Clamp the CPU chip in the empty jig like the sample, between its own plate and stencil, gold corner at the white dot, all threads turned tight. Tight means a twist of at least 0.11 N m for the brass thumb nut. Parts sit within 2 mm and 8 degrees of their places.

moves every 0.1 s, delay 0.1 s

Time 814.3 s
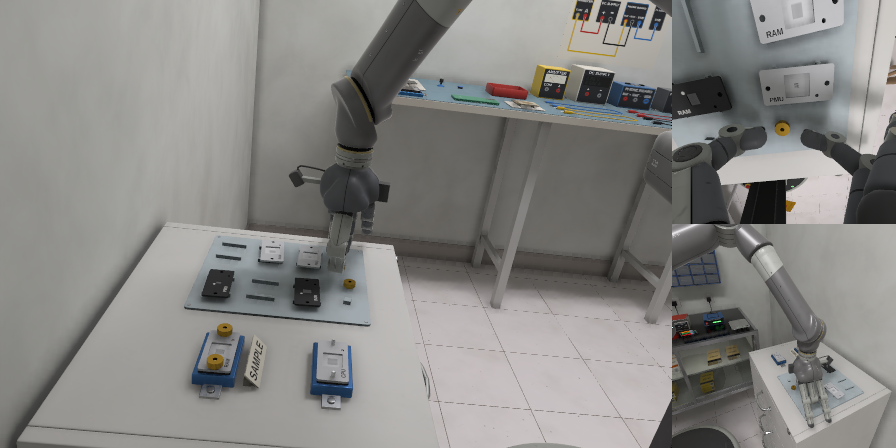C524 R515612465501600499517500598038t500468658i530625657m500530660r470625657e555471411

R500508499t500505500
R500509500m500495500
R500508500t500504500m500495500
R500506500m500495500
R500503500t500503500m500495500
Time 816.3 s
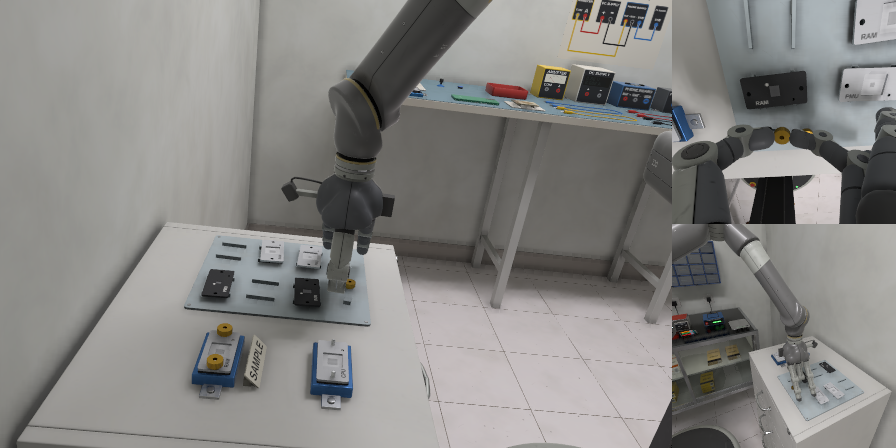C524 R513608436500600500509500600016t500477658i530613666m500516660r470613666e563465391

R499494445499495500500i500498501m500497499r500498501e518498468
R499495446499496500500e518499471
R499498450500496500500
R499505464500497500500
R500510481
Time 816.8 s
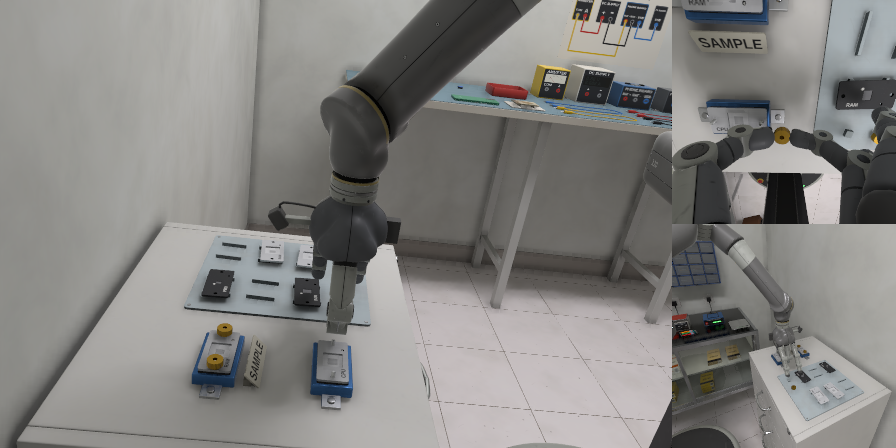C524 R512606407500600501500499600016t500477658i530611667m500516660r470611667e572466375

R500508494499499500500
hold
hold
hold
hold
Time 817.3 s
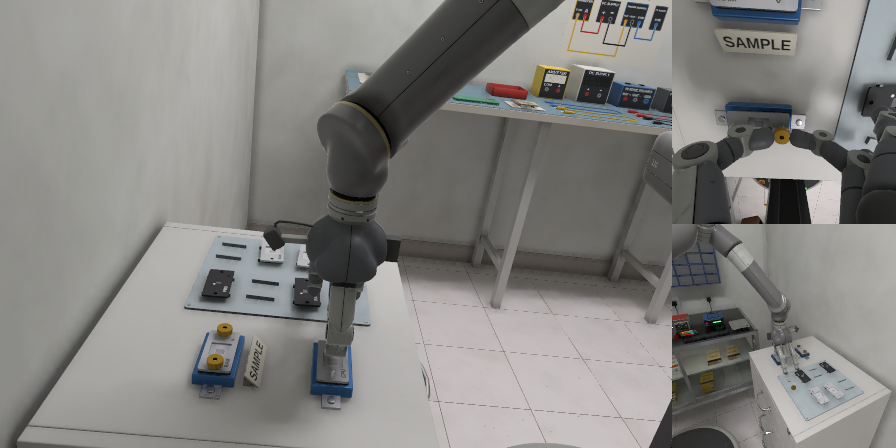C524 R512609404500600500499500600016t500477658i530610667m500516660r470610667e571467375

R500501500
R500502501
R499503501
R499503500
R500503500
R501503500
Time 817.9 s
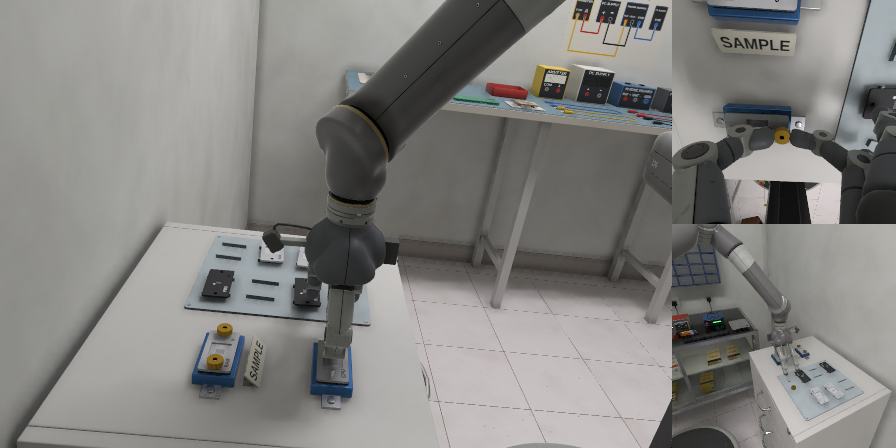C524 R512610404500600500499500600016t500477658i530610667m500516660r470610667e571468375

hold
hold
hold
R500497500t500501500m500498499
R499494501500498500500t500499500m500499500
R496492506500486500500t500498500m500502500
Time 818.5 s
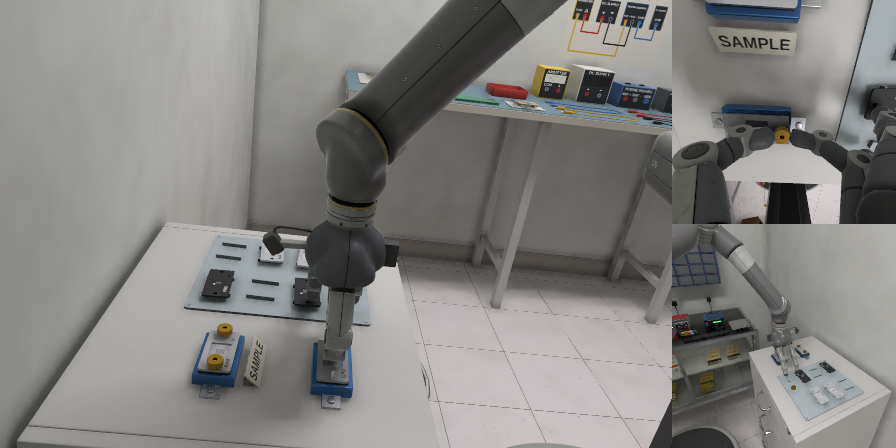C524 R512611405500600500499500600016t500477658i530610667m500516660r470610667e570468375

R493493511500473500500t500497500m500504500
R490497515500467500500t500496500i500504497m500508500r500504497
R490500517500468500500m500506500
R494504514501481500500t500504497
R499508511501494500500t500510496
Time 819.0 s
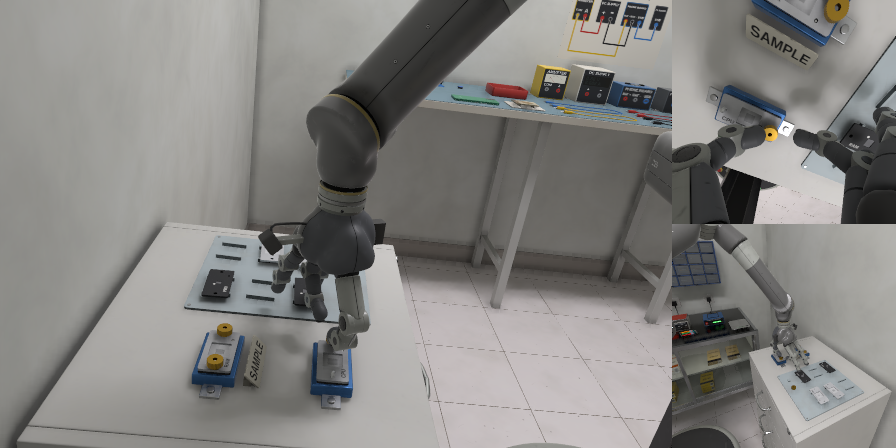C524 R508608408500600499454501589034t500464661i530613666m500522660r470613666e567464384

R508508512t500513495
R515506512t500515495
R510505502t500516495
R498504490t500517495
R483501491t500514496
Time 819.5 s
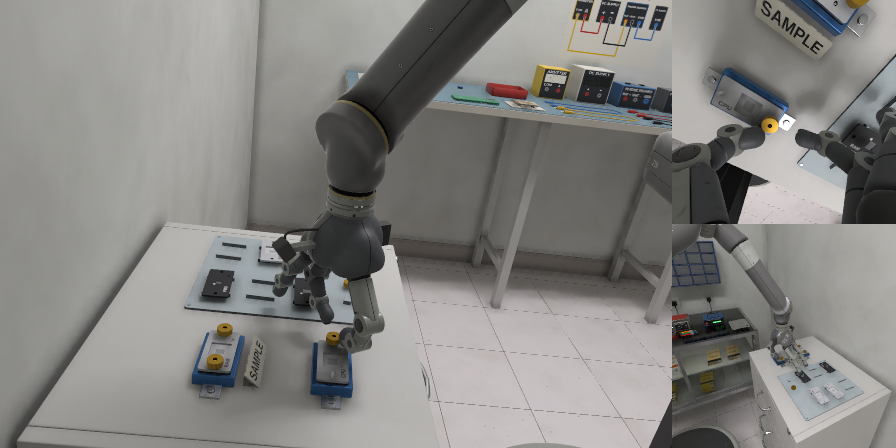C524 R512610409501600499450501586032t500468658i530614665m500523660r470614665e567463385

R476500502t500511496
R484500518
R498501529e494500510
R517502521t500508497
R523502501t500503500
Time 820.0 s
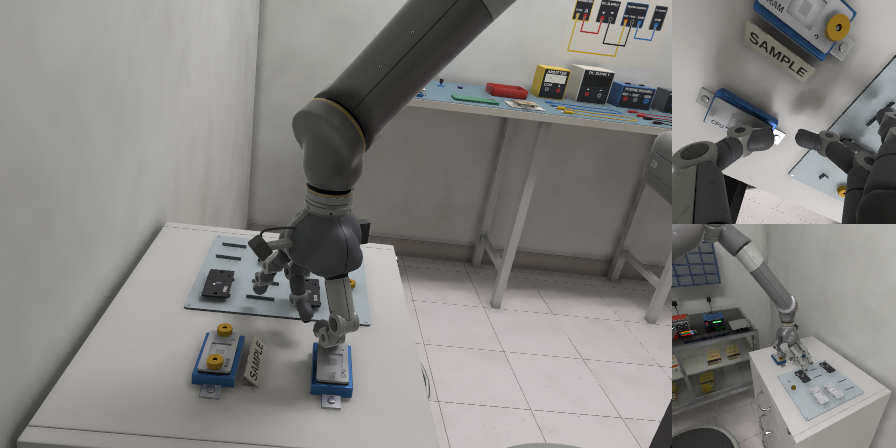C524 R506610411501600500450500586021t500479654i530614665m500523660r470614664e565466386

R512501485t500499502
R499501479t500496503
R485500483t500491505
R479501496t500488506
R487503514t500489505
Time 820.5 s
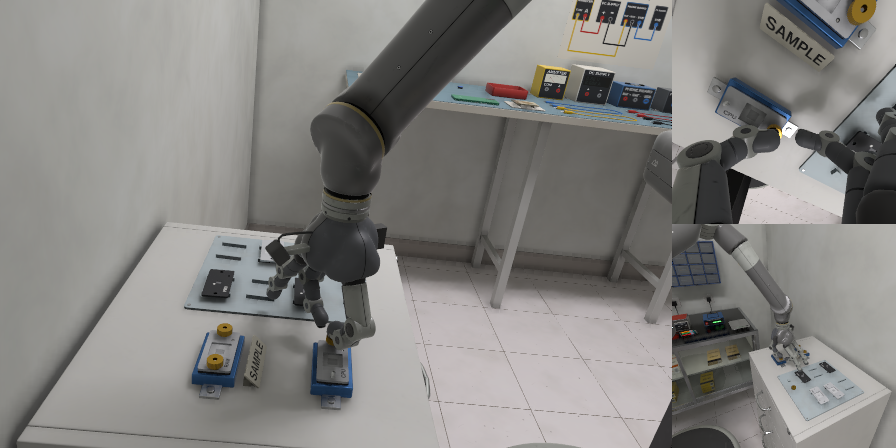C524 R509610406500600500449500586018t500482654i530614665m500523660r470614664e567465383

R500503523t500490505
R514504515t500492504
R522505501t500493504
R515504486t500492505
R501504479
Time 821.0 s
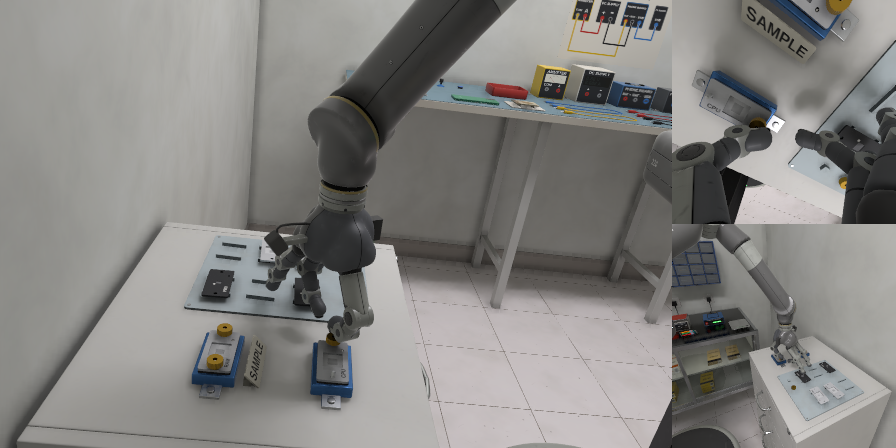C524 R511609411500600499450501586027t500474656i530614665m500523660r470614664e567463386

R486504487
R479505500t500493505
R487505514
R499505521t500496505
R513506515
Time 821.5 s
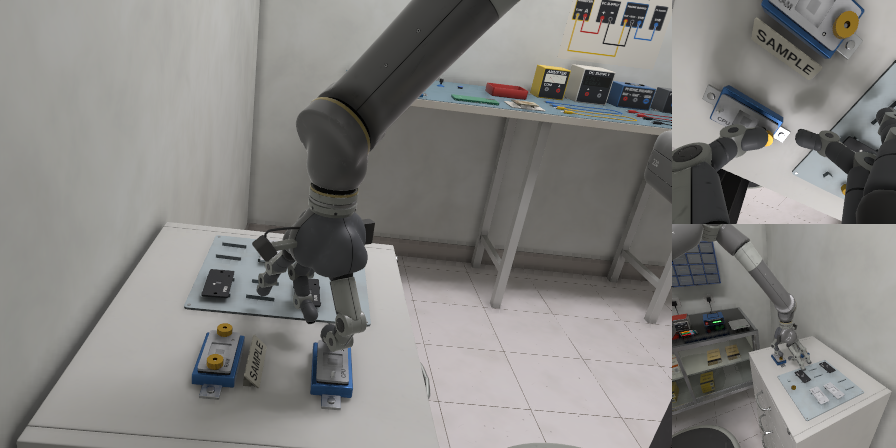C524 R506609409501600499449501586032t500468658i530614665m500523660r470614664e565465387

R521507503t500500504e506495495
R514506488t500500504
R502506480
R487506487
R479505499
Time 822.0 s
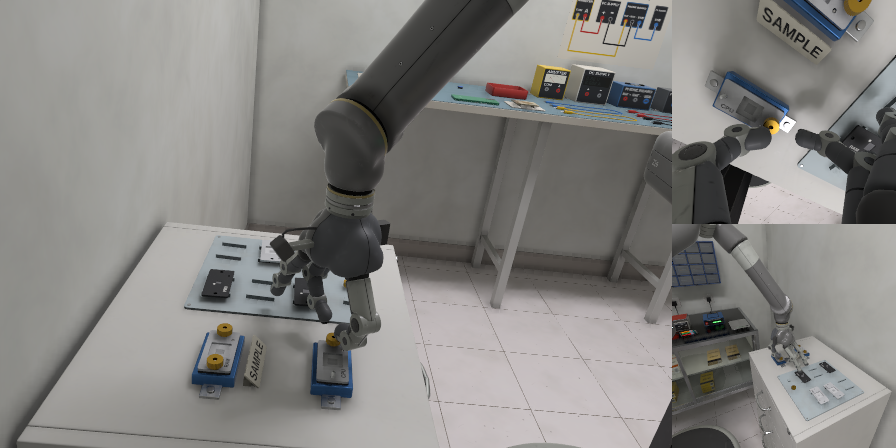C524 R511609407500600499450501586026t500474657i530614665m500523660r470614664e568463384

R486506514
R499506521
R512507515
R520507503
R515507489t500499503
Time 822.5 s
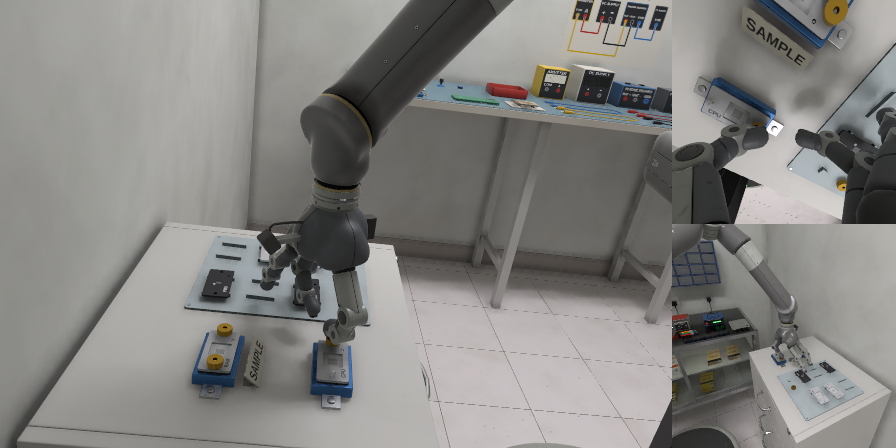C524 R508609411500600499449501586029t500471659i530614665m500523660r470614664e566464387

R502507481
R488506487
R480506499t500494504
R486506513
R499506521
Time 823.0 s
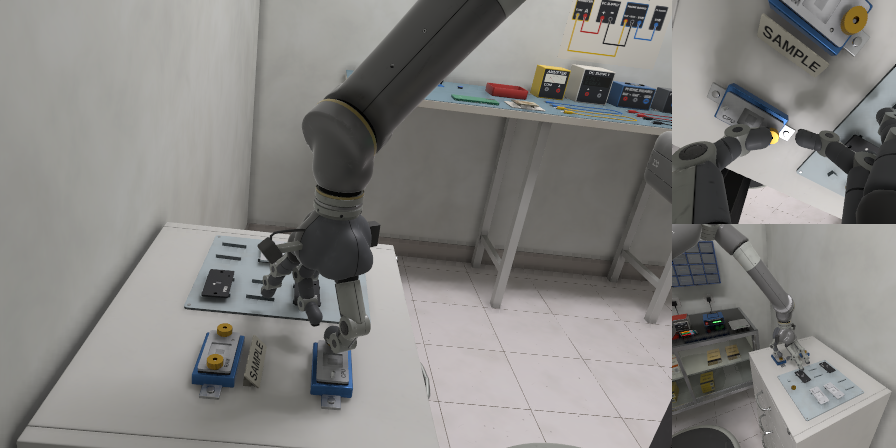C524 R506609407501600499449501586029t500472658i530614665m500523660r470614664e566466385

R512506516t500498503
R520507504
R514506488t500499503
R502506480t500498503
R488506487t500496503e500513486
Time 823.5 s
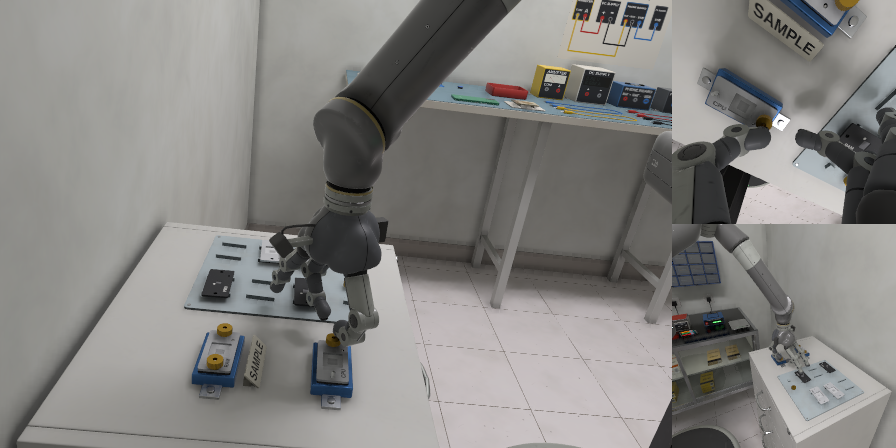C524 R511609408500600499450501586026t500474658i530614665m500523660r470614664e567463385

R480505500
R486505513
R499505521
R512506515
R520506503
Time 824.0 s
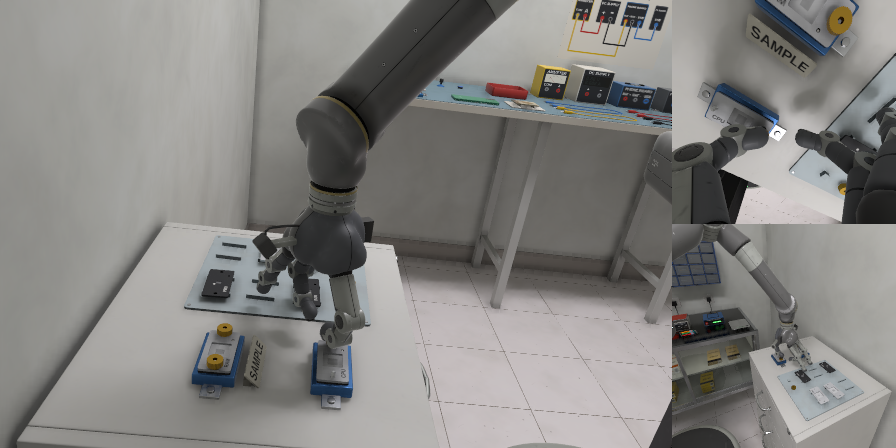C524 R507609411501600499450501586030t500470658i530614665m500523660r470614664e566464387

R512506492t500499503
R499506487t500498503
R495505489
hold
Rt500496504
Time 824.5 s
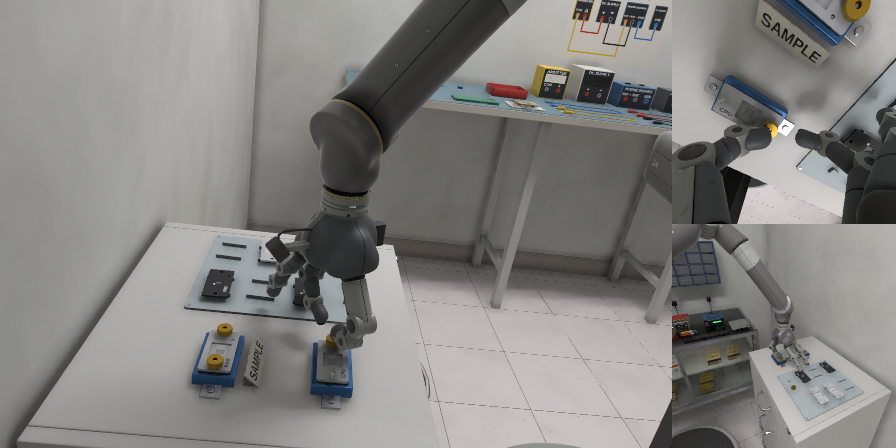C524 R510610408501600499449501586026t500474657i530614665m500523660r470614664e567464384

hold
R498505499t500495504
R491505498
R484505499
R489505509t500495504
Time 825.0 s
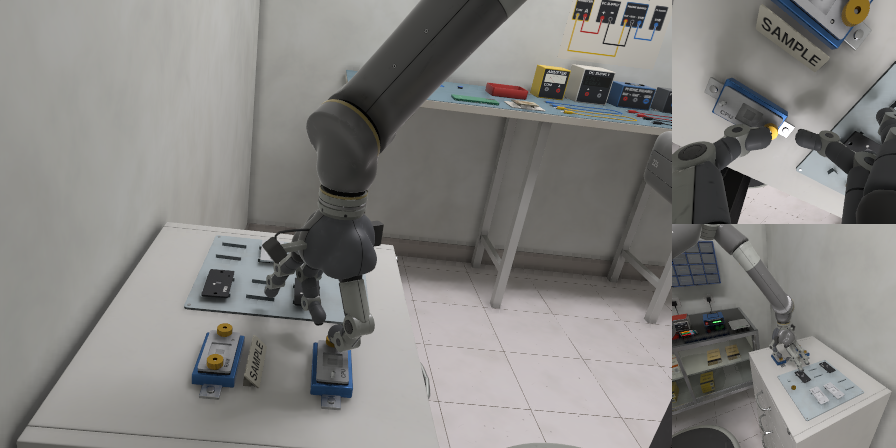C524 R508609407501600499449501586027t500473658i530614665m500523660r470614664e566466384

R500505519t500496503
R513506516
R521506503t500499502
R515506488t500499502
R502505480
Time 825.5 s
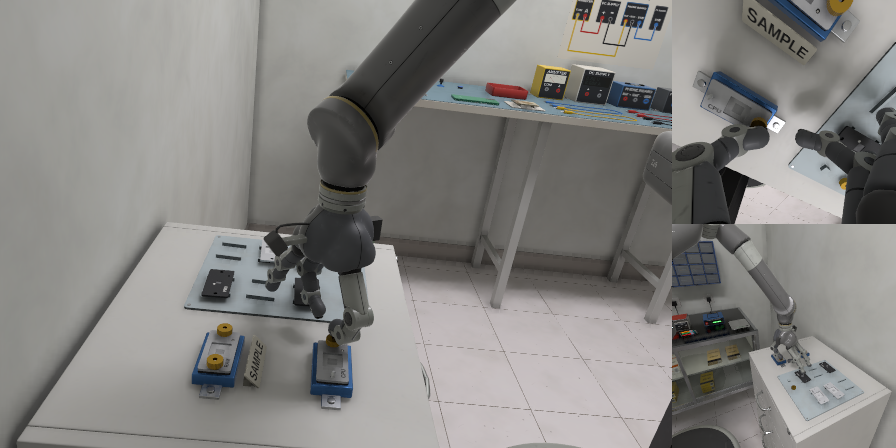C524 R510609411500600499450501586029t500472658i530614665m500523660r470614664e566463387

R487505486t500497503
R479504498
R488504510
R501504515501499501500t500498503
R505501511502495502500
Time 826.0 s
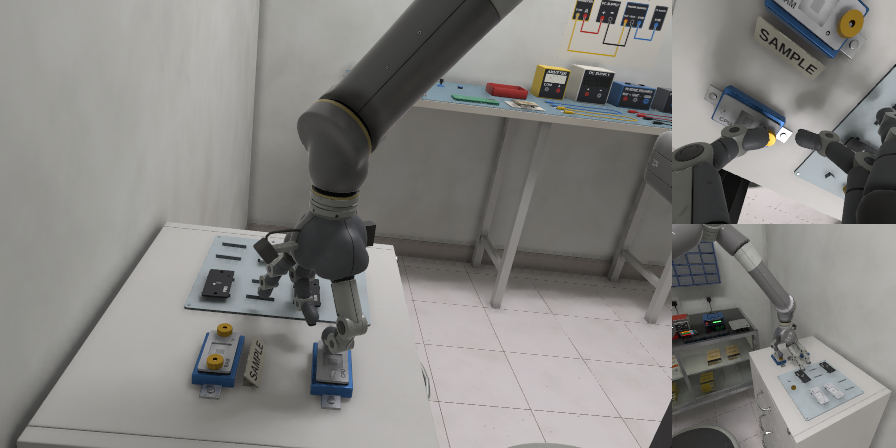C524 R507609407501600499449501586031t500470658i530614665m500523660r470614664e566465385

R507498505503488502500t500502501
R509498493505474504500t500503500
R510500484506463506500t500503499i500501500r500501500
R508504486505471505500t500504499i500505497r500505497
R504508493502485502500i500506495r500506495e500501498
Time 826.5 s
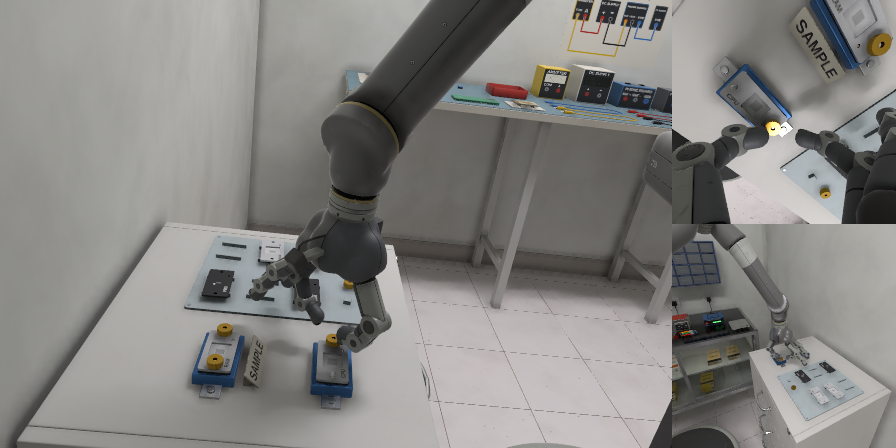C524 R511609405493600505418491557029t500471659i530615664m500523660r470615664e570459385

R501507498500494501500t500503499i500507495r500506495
Ri500505496r500505496
R501500500500500500500i500504497r500504497
R500500501r500503498
Rt500504500i500501499m500496500
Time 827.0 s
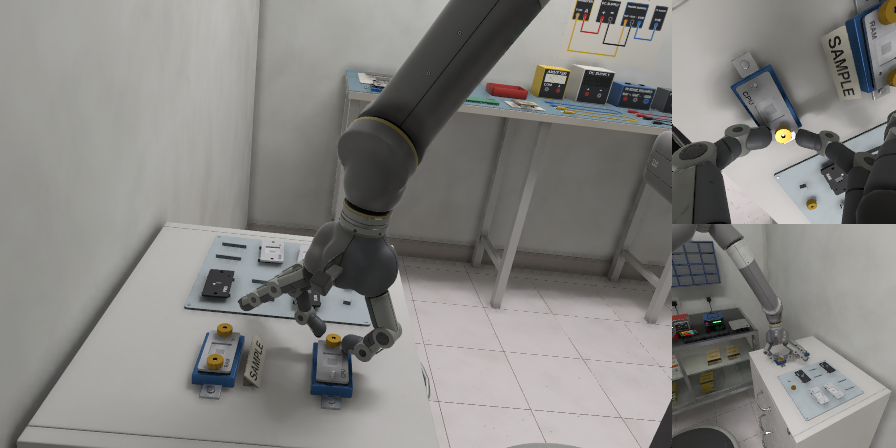C524 R512611404491599505413489549026t500474658i530623658m500523660r470623658e570459385

Rt500505500i500501499m500495500
R500500500500501500500m500495500
Rt500504500m500495500
R500500500500500500500t500503500m500495500
Rt500498500m500495500
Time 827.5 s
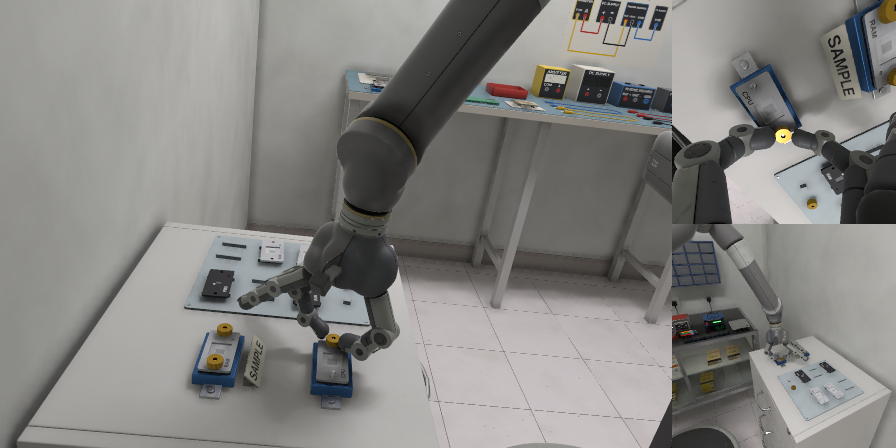C524 R511611404491599505414489550015t500479659i530625657m500517661r470625657e570459385

R500500500500503500500t500501498i500499501m500496497
R500501500500522500500t500507495i500494505m500488492r500496503
R501501500500543500500i500493506m500488492r500493506
R501500499500552500500t500506497i500493506m500492497r500493506
R501501499500553500500i500492506r500492506
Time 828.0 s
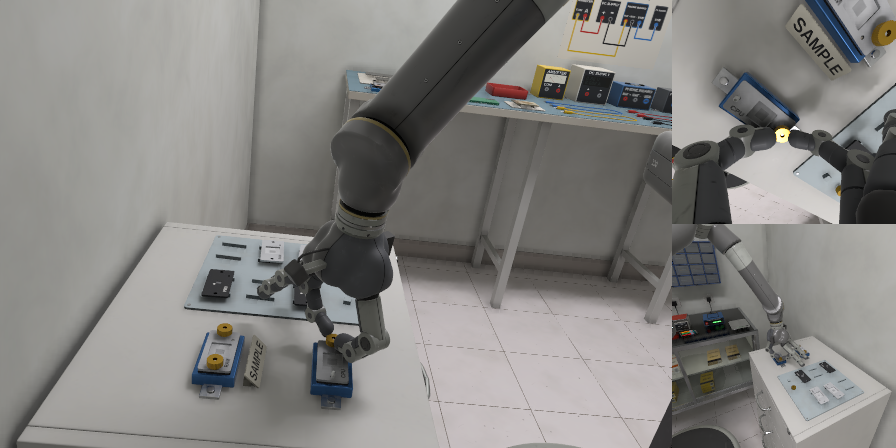C524 R511611404495599509452490587013t500479657i530619662m500515659r470619662e573465374

R501501499500553500500t500506498
R501501499500553500500m500491496
R501502499500553500500t500506497i500495503m500490495r500495503
R501502499500554499500t500506497i500495503m500489494r500494504e503529482
R501502499500554499500
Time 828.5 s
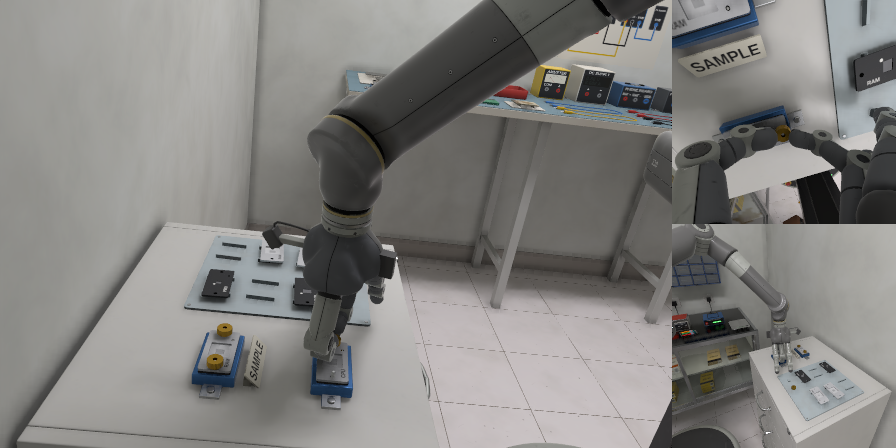C524 R512610404504599509541490591012t500480657i530611667m500516660r470612667e575476363

R500502499500549500500t500507497i500496503m500487494r500496503
R500502499500530500500i500496502m500486493r500497502
R500502499500510500500t500508496i500496502m500485492r500497502
R500502499500502500500
Rt500509495i500498501m500483491r500497501
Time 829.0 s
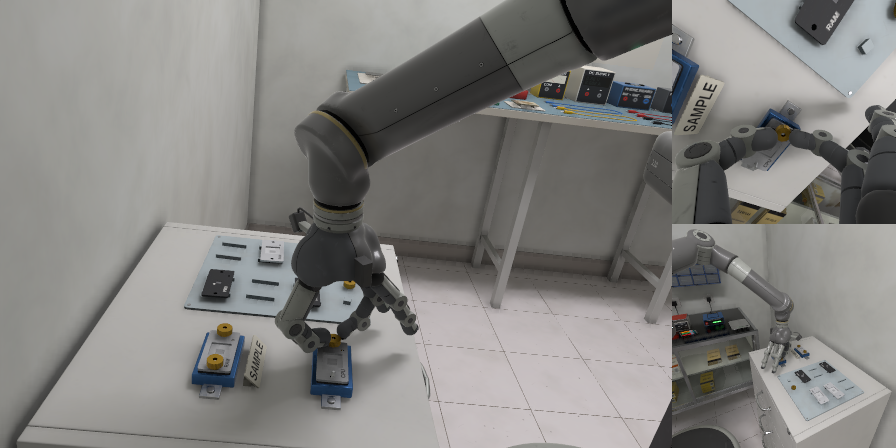C524 R512610404509599506584490553012t500480657i530605671m500516660r470606671e575485359

R500500500i500498502m500482491
Rt500510495i500497502m500482490r500497501
Rt500511495i500497502m500481490r500497502
Rt500511494i500496502m500481489r500497502
R500500500t500512494m500480488r500497502
Ri500497501m500479487r500497502
Rt500512493i500497501m500478487r500497501
Rt500513493i500497501m500478486r500497501
Rt500512493i500497501m500479487
R500501500t500506497i500499500m500489494r500501500
R500502499t500499500i500502499m500499500
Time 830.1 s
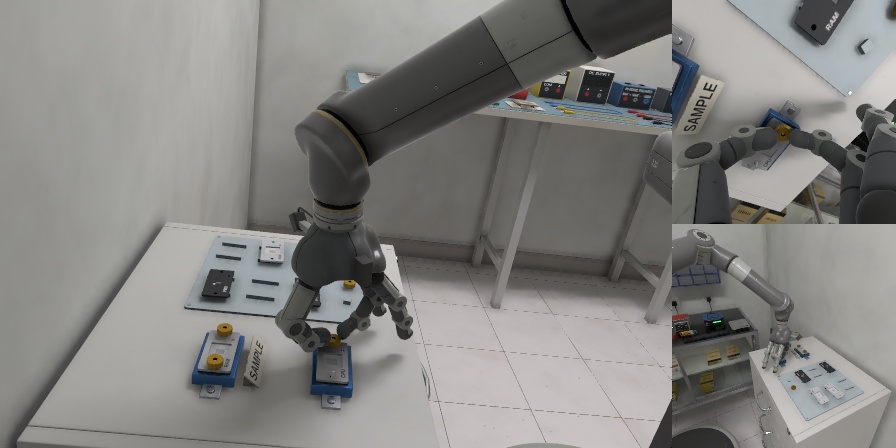C524 R512610404509599506584490554012t500480658i530596675m500516660r470597675e575485359

R500503499500487500500t500498500m500502500
R500503499500464500500t500497500m500503500
R500503499500450500500t500495500m500505500
R500502500500447500500t500494500i500509496m500507501r500509495
R500501500500447500500t500496500i500517490m500507500r500516490
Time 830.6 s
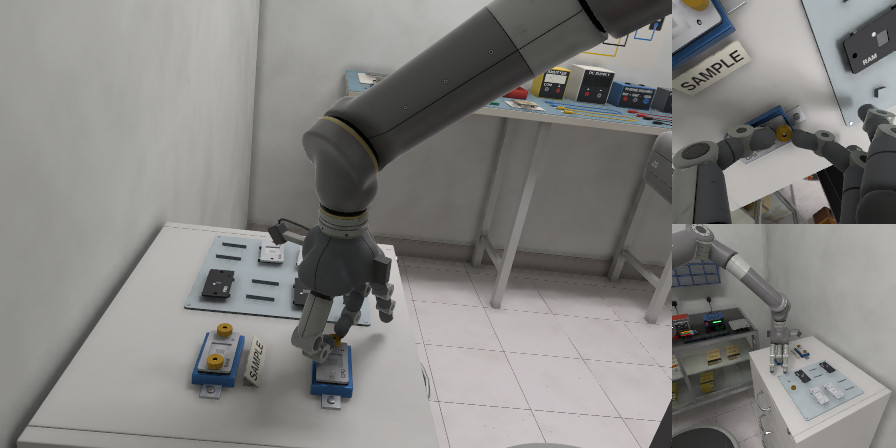C524 R512611404503599510532490594021t500476657i530600674m500521660r470600674e575477363

R500499500500447500500i500519488m500504500r500520487
R500499501500447500500i500516489m500501500r500516489
R500500501500448500500i500511491r500512491e493477526
R500500500500448500500i500507494
R500500500500448500500r500503497
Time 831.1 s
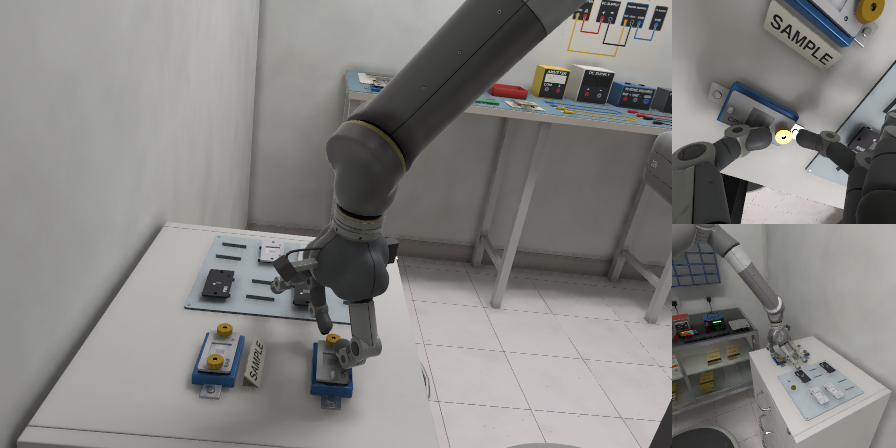C524 R512612404494599509444489582027t500474657i530622660m500524660r470622660e573466373

R499499501500462500500t500500501i500505496r500502498
R500500501500484500500
Rr500504496
Ri500501498r500504496
hold
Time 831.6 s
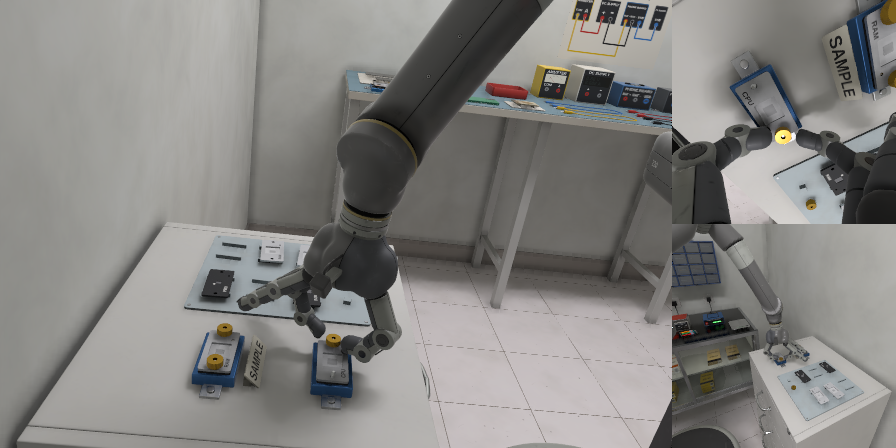C524 R511611404491599506413489549027t500474658i530625657m500524660r470622659e570460385

R500500500
Rr500504496
Ri500500501
Rr500503497
Ri500500501
hold
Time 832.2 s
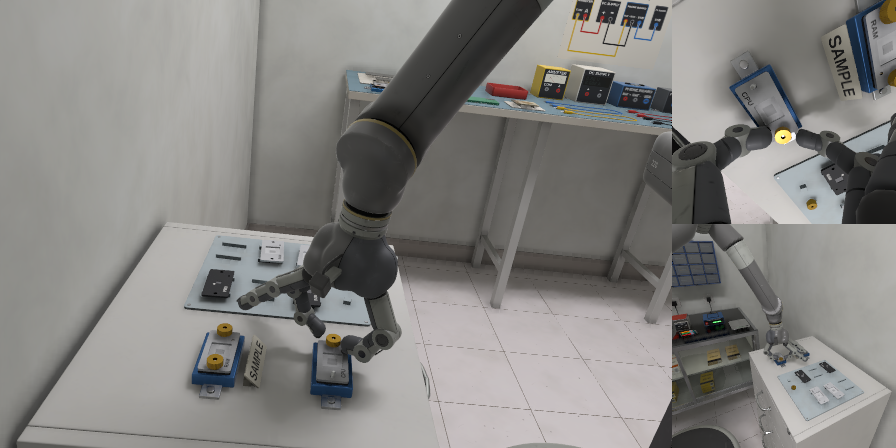C524 R511611404491599506414489549027t500474658i530625657m500524660r470622660e570460384

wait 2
Ri500501499
Rt500502500m500498500
Rt500505500m500495500
hold
Rt500504500m500495500
Rt500503500m500495500
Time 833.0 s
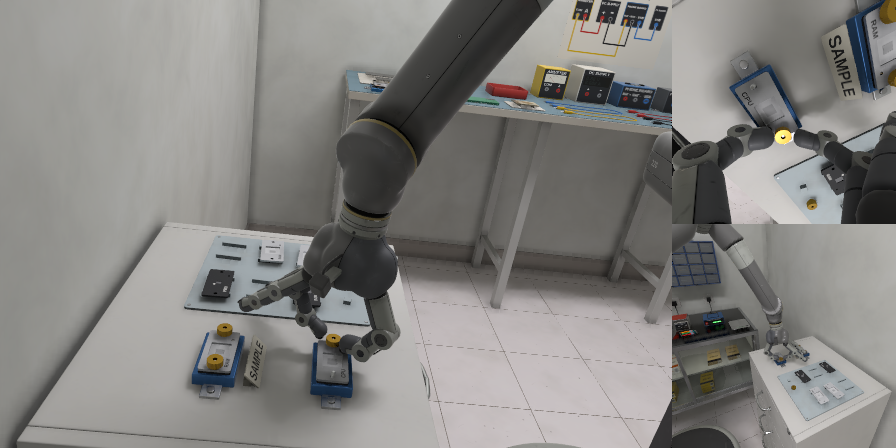C524 R511611404491599506414489549020t500477658i530623658m500520660r470621660e570460384

Rt500498500m500495500
Rt500499499m500499499
R500500500499516500500t500505497i500499501m500491495r500501499
R501500500499538500500t500511494i500495504m500484490r500497502
R501500500500550500500t500514493i500492507m500480488r500494505
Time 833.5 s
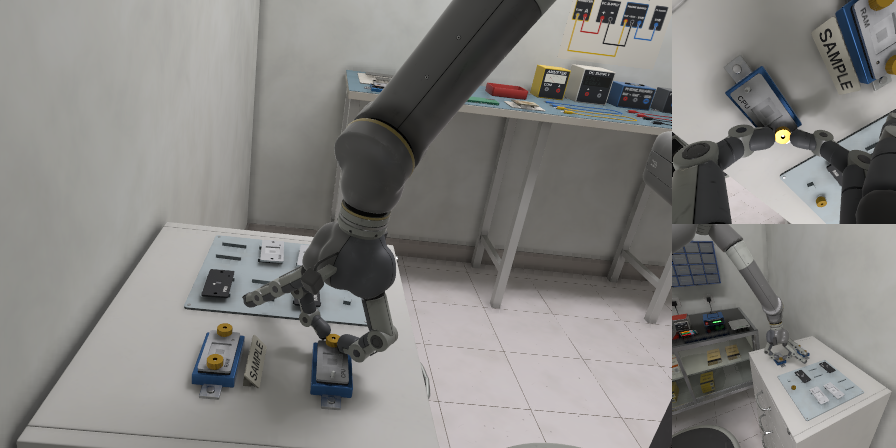C524 R511611404492599506425490565014t500479657i530623659m500516659r470620661e570461383

R501501500501553499500t500511494i500491507m500483490r500493505
R501502500500553499500t500512494i500492506m500480490r500495504
R501502500500553500500t500513493i500492506m500480489r500496503
R501502500501553500500i500492505r500499501e506528476
R501502499501552500500
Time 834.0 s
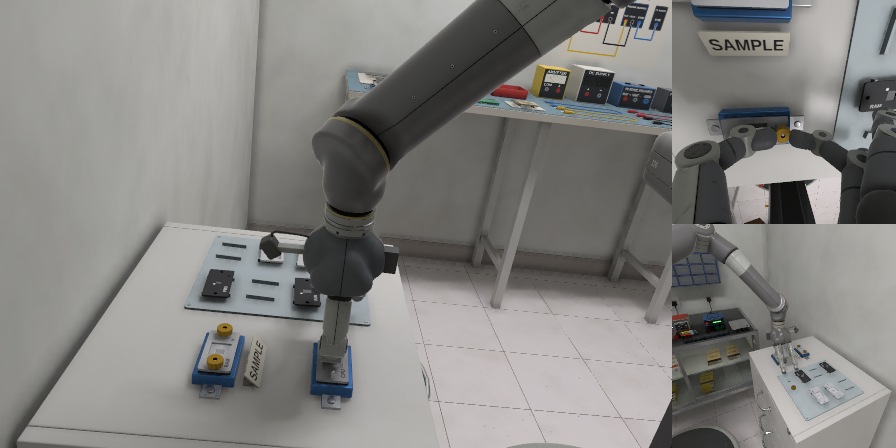C524 R512611404502600510515490598013t500480657i530611668m500516659r470609670e574473366

R501502499500537500500
R501503499500515500500i500495502m500479488r500499500
Ri500494503
Ri500494503r500499501
Ri500493503r500495503
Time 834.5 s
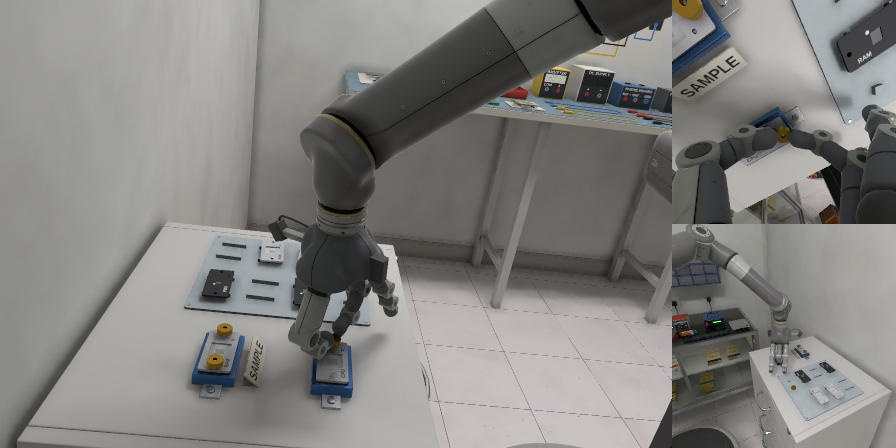C524 R511611404506599509555489583012t500481657i530602673m500516659r470607670e575481361

R502503499500502500500
R502503499500505500500i500495502r500497501
Rr500498501
R501503499r500497501
Rr500495502
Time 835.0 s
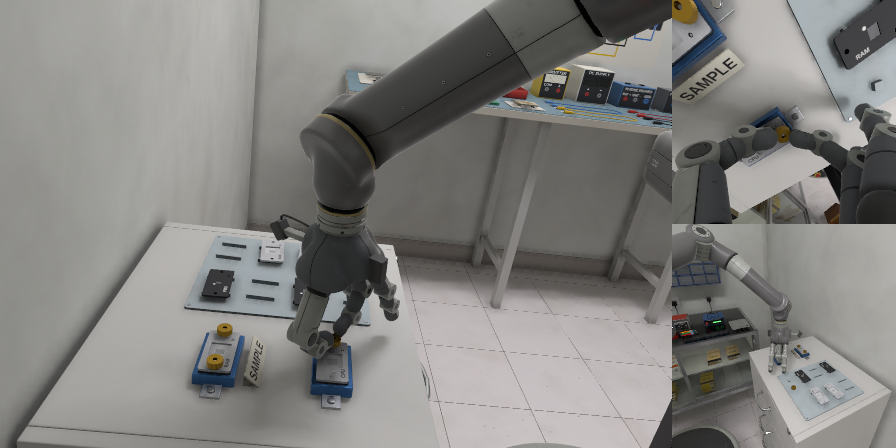C524 R512611404506599509558489581012t500481657i530595676m500516659r470601673e575481360

hold
Rr500496502
R501503499500503500500r500496502
R501503499500505500500
R501503499500504499500
hold
R501503499499501500500
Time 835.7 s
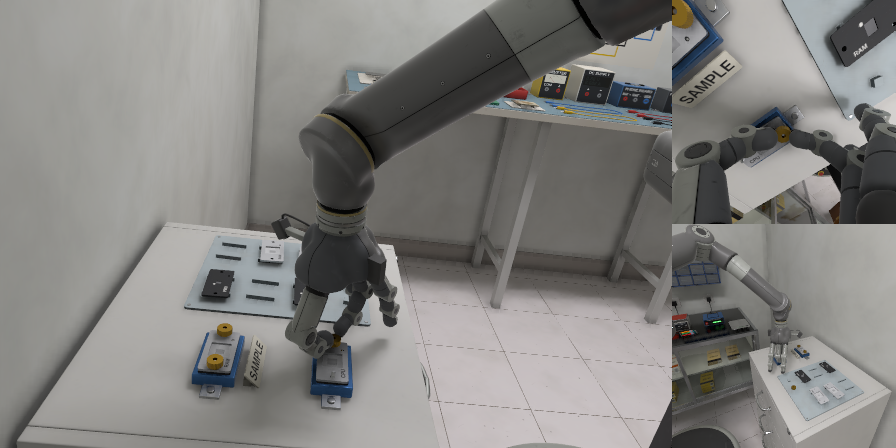C524 R512611404507599509561489578012t500481657i530595676m500516659r470595676e575482360

hold
R501503499500501500500
hold
R500500500500500500500
hold
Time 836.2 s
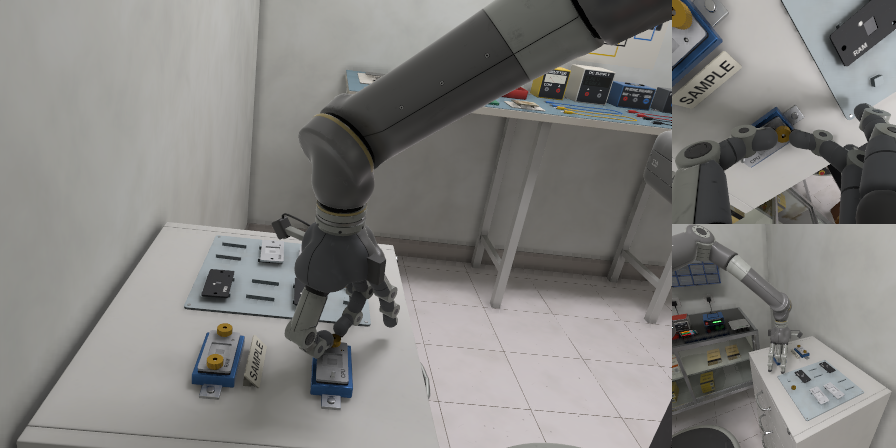C524 R512611404506599508562489578012t500481657i530595676m500516659r470595676e575481360

hold
hold
hold
R500500500500500500500
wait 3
R501502499500502500500t500507496m500487493
R501503499t500501499m500497499
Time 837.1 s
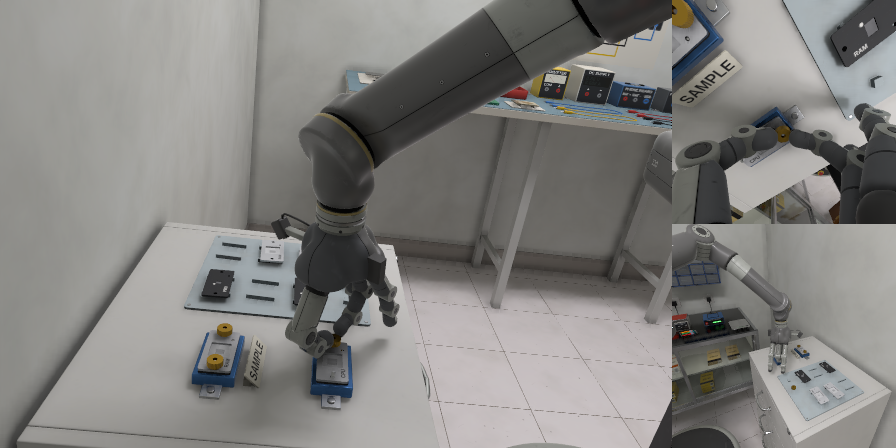C524 R512611404506599508561490578012t500481657i530595676m500516660r470595676e575481360

Rt500499500m500501500
Rt500497500m500503500
R501501499t500496500m500504500
R501498500t500493501i500506497m500507501r500505497
R501493501t500489501i500517491m500513501r500517491
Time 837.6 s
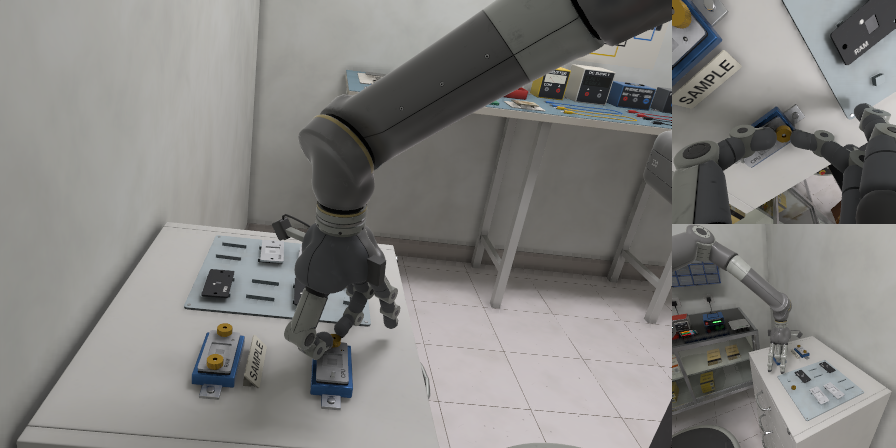C524 R512611404506599508562490578016t500479657i530595676m500518659r470595676e575481360

R501490505t500491501i500520489m500510500r500517491
R502490519499500501500i500519488m500506500r500516490
R504492535498500501500i500515489m500502500r500513490
R506496547497501501500t500499500i500510492r500511491
R507500553497501502500i500507494r500510492
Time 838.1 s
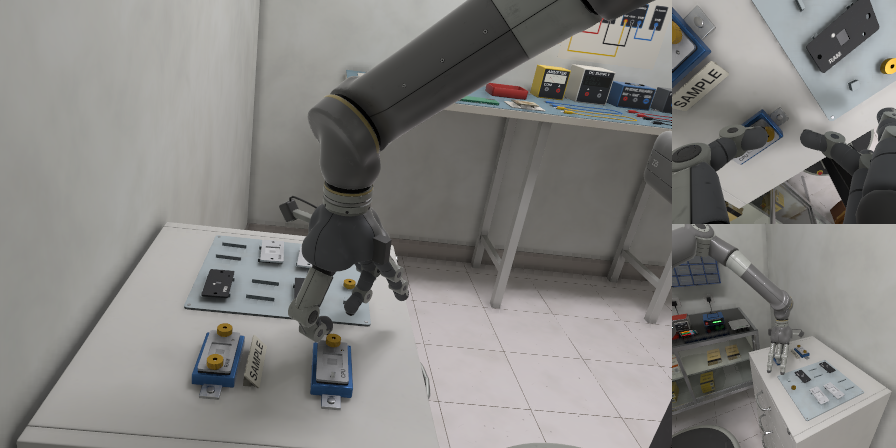C524 R513607412505600507562491578037t500469658i530617663m500529660r470615665e574476364

R507502555497500502500
R507502554497500502500e480494535
R507503553498501502500
R506506547498501502500
R504511532
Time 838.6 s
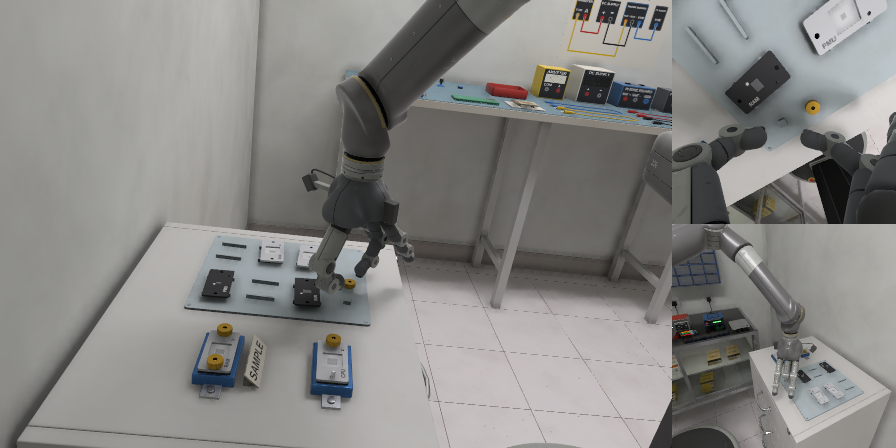C524 R518607442502600501563498577038t500468658i530624657m500529660r470625657e563472384

R503514516
R501509504
R500503500
hold
hold
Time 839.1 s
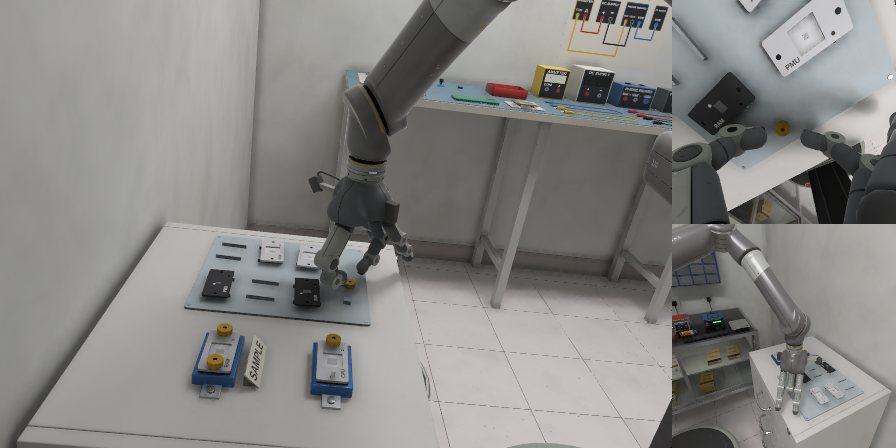C524 R519612451501600500564500577038t500468658i530624657m500529660r470625657e558474392

R500504500t500505500m500496500
R500507500m500495500
R499508500t500505500
R499508499t500504500m500495500
R500506500m500495500
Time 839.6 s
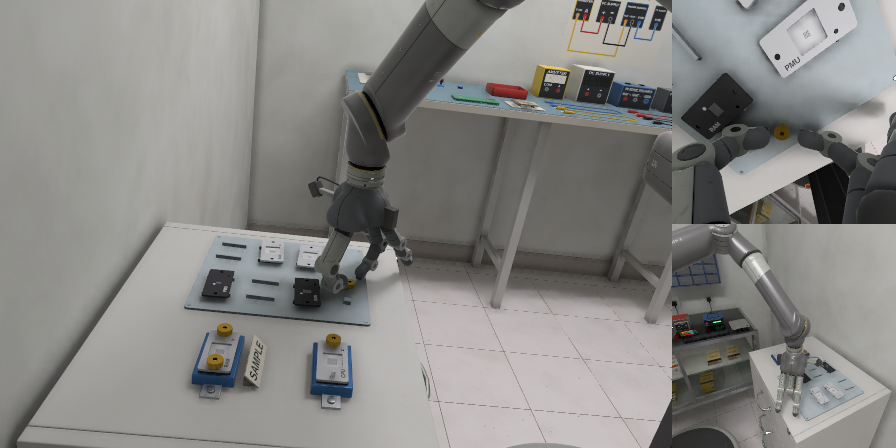C524 R519615451501600500564499577030t500472658i530624657m500525660r470625657e557476393

R500503500500500501500t500502500m500495500
Rt500503500m500495500
Rt500503500m500495500
Rt500504500m500495500
Rt500504500m500495500
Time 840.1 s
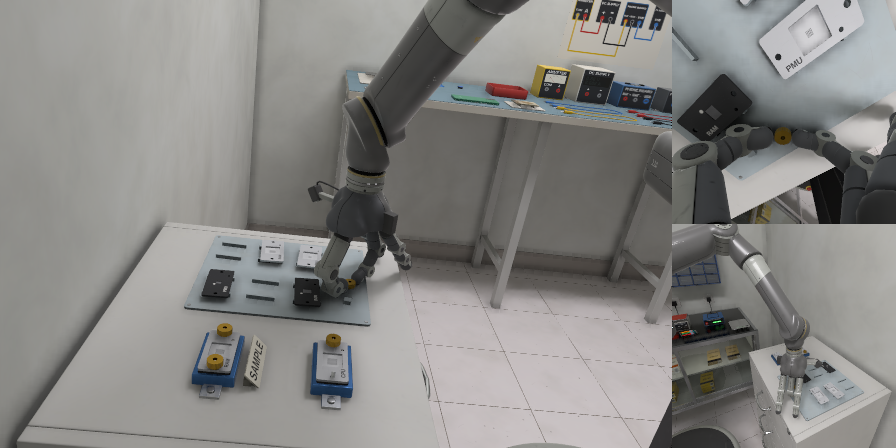C524 R519616451500600500564500577020t500476658i530624657m500519660r470625657e557477393

Rt500499500m500499500
Rt500500499i500496503m500498498r500498502
R500496500i500493506r500495504
R500491497500499500500t500503499i500493506m500496499r500494505
R499487482500492500500i500494505r500495504
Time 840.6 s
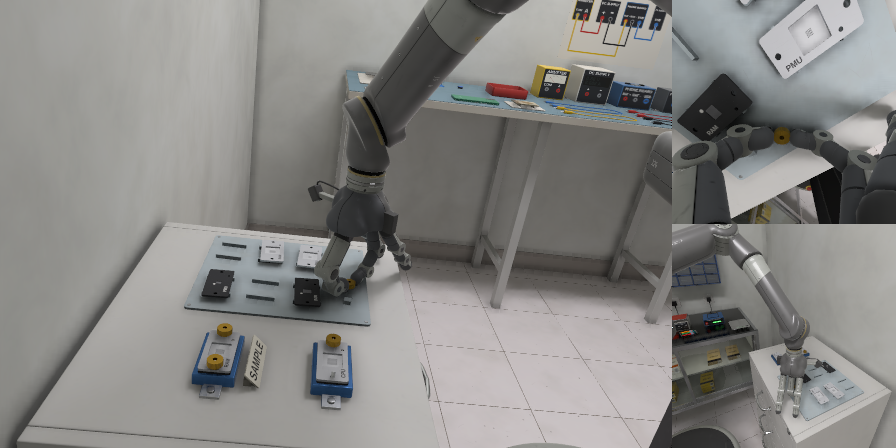C524 R519616451500600500564500577017t500476658i530621660m500517659r470623659e557476393

R497485465500483500500i500493505m500497500r500494505
R496488452500477500500i500494504m500497499r500494505
R495492446500474499500i500495503e519490473
R494494443500473499500i500497502r500499501
R495494442500473500500
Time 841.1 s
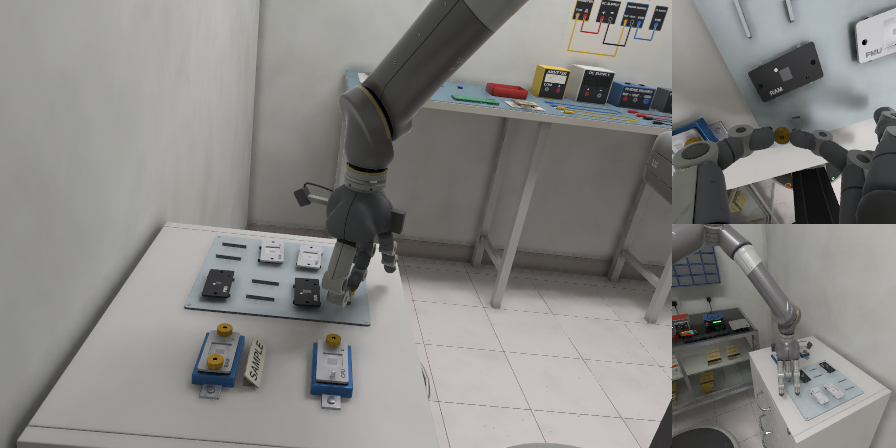C524 R517609431500600500535500594016t500477658i530612666m500516660r470615666e565469383

R496494443500474500500r500502498
R495494444499474500500
R494495444499474500500
R495497448500475500500
R497503463500482500500
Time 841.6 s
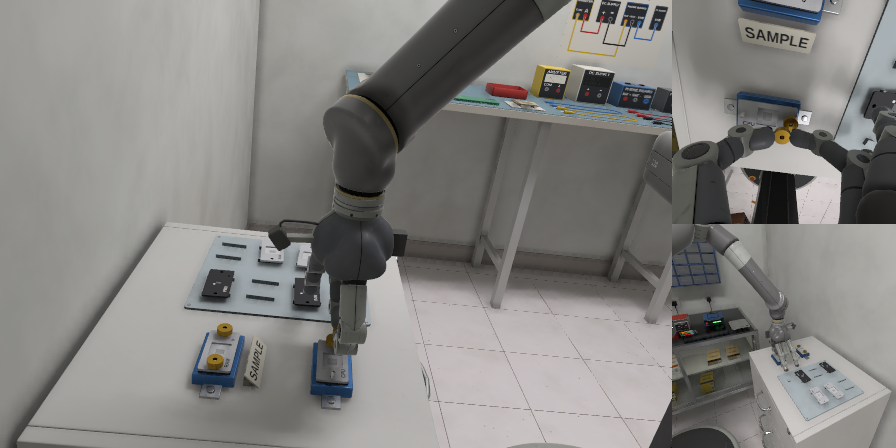C524 R513606399500600500483500599016t500477658i530611668m500516660r470612668e575465372

R499510480499491500500
R499508493499497500500
hold
hold
hold
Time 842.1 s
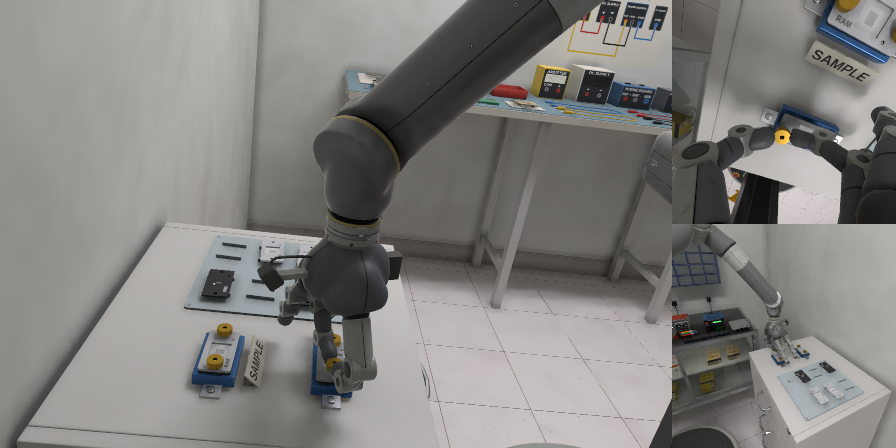C524 R512609388500600500465500594016t500477658i530610668m500516660r470611668e576467368

hold
hold
R500502501
R500503501
R500504501
